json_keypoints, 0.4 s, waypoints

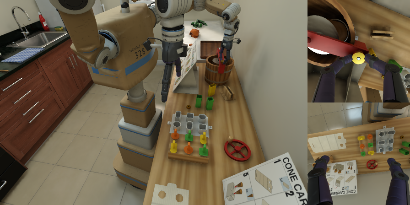R 342 -300 453, 0 0 -100, 0 100 0, 126, tips 0 -74 146, 0 74 147. L 480 387 223, 0 1 -100, 54 -84 -1, 22, tips 0 20 145, 0 -19 146. Base. Camera 480 -727 760, -34 68 -65, 92 39 -6
{"right": {"points": [342.5, -299.4, 573.3, 342.3, -372.7, 453.4, 342.3, -226.6, 453.2], "thumb": [0.0, -74.4, 146.1], "index": [0.0, 73.7, 146.7]}, "left": {"points": [479.4, 386.6, 343.3, 490.8, 369.6, 223.2, 468.2, 405.3, 223.4], "thumb": [0.0, 19.5, 145.5], "index": [0.0, -19.3, 146.3]}, "base": [0.0, 0.0, 0.000]}

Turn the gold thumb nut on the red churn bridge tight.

{"right": {"points": [342.3, -299.2, 573.3, 342.2, -372.4, 453.3, 342.2, -226.3, 453.2], "index": [0.0, 73.6, 146.8]}, "left": {"points": [479.8, 386.8, 343.7, 485.7, 375.2, 223.6, 474.0, 399.9, 223.8], "thumb": [0.0, -5.5, 133.6], "index": [0.0, 18.8, 126.2]}, "base": [-0.1, 0.3, 0.001]}
